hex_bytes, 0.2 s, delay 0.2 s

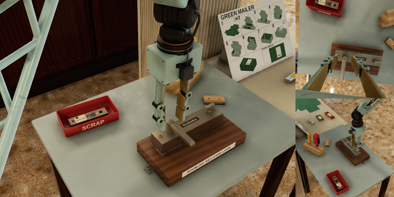R 67 625 686, 0 100 0, 83 0 56, 60. Base. Camera 778, 0 63 78, 100 0 0

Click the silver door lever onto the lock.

80380663E800800800A82800800800
